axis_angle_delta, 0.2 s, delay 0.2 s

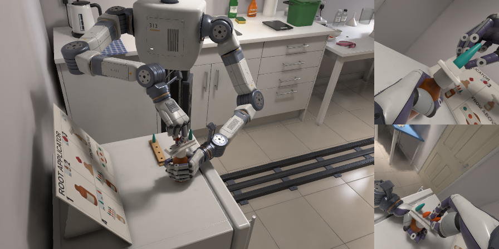R 568 153 1036, 4 1 -100, 54 84 3, 4, tips 15 36 124, 24 52 124, 6 58 125, -10 43 56, -22 42 50. L 575 118 921, 28 -96 -6, -96 -28 -5, 0, tips 16 -35 121, 20 -54 122, 5 -45 120, -12 -48 119, -28 -62 108. Base. Camera 1333 311 1638, -81 -14 -57, -19 98 3

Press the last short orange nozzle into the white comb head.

right position: 0.0 0.0 -1.1; gripper: 0.0; thumb: 0.0 1.3 -0.4; index: -0.1 -0.3 -0.1; middle: 0.0 -1.0 -0.5; ring: 0.0 0.0 0.0; little: 0.1 -0.1 0.1
left position: 0.0 0.0 -0.4; rotation: -0.67 0.74 0.04 0.5; thumb: -0.1 -2.4 -0.9; index: 0.0 1.2 -0.4; ring: 0.1 0.1 0.0; little: 0.1 0.3 0.0
base: 0.0 0.0 0.0
